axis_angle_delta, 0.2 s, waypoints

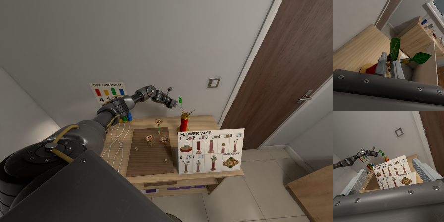R 500 -427 452, 53 85 -7, 79 -52 -33, 110. L 741 306 278, 57 -66 -50, -53 -75 39, 12. Base. Head 33 41. Camera 121 45 810, 63 41 -66, 54 -84 0

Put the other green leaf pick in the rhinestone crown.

right position: 0.0 0.0 0.0
left position: 0.0 -0.1 -0.3; gripper: 0.0
base: 0.0 0.0 0.0
head: -0.1 0.0
